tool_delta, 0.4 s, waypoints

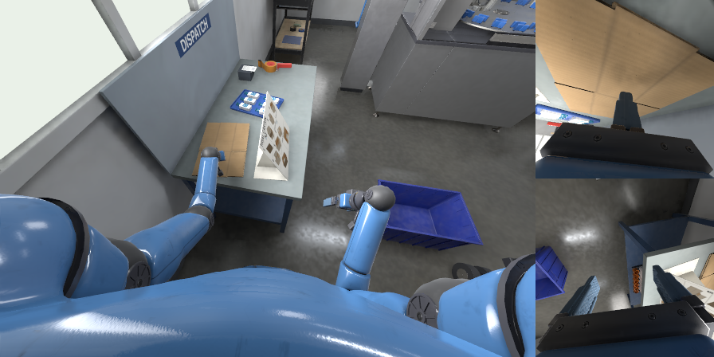R 286 676 298, -17 94 31, -97 -21 11, 94. L -278 789 637, -11 81 58, -98 0 -19, 0. Base. Camera 849, 0 84 54, 100 0 0

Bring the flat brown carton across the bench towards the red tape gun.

R499500500 L517502525500500500501 B500500500
